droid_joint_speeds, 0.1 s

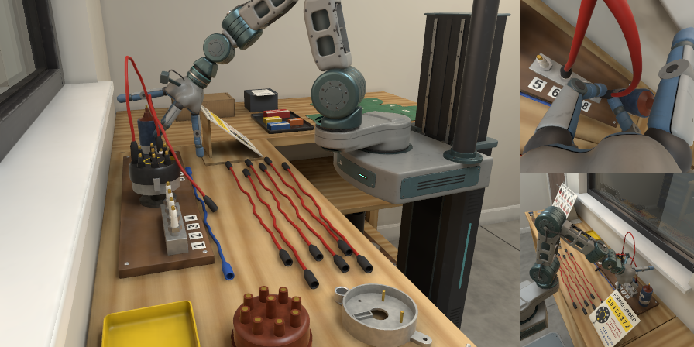R joints -14 56 6 126 -18 11 72, 621 -183 976, 62 -16 -77, -25 -97 0, 9, tips 0 -14 156, 121 0 141, 0 14 157, -121 0 141. Torso joints 573. Base. Camera 755 963 1283, -32 -88 -36, -94 34 -2

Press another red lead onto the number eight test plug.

[0.00, 0.00, 0.00, 0.00, 0.00, 0.00, 0.00, 1.00, 0.000, 0.000, 0.000, -0.021, 0.000, 0.009, 0.000, 0.000, 0.000, 0.031, 0.000, 0.019, 0.000, 0.000, 0.000, 0.00]
